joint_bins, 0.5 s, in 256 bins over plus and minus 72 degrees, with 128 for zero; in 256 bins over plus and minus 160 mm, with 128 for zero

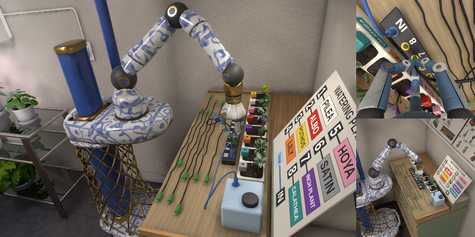R joints -26 45 -45 103 39 49 -151, 525 -55 76, 0 -2 -100, -41 91 -2, 2, tips 0 -11 145, 8 2 145, -8 4 146. Torso joints 583. Base. Camera 622 -910 661, -31 81 -50, 95 29 -11

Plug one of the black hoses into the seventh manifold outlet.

128 129 129 128 128 127 128 0 128 128 128 128 128 128 128 128 128 128 128 128 128
